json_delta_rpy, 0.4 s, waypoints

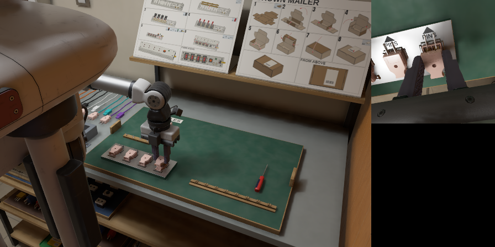R 563 -63 865, 0 0 -100, 1 -100 0, 28. Base. Camera -130 -481 1505, 76 37 -54, 43 -90 0

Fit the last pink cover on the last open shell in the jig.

{"arm": {"position": {"x": 0.4, "y": 0.5, "z": -4.3}, "rotation": {"roll": 0.0, "pitch": 0.4, "yaw": 0.0}, "grip": 0.16}, "base": {"forward": -0.2, "left": 0.1, "turn_left": 0.0}}
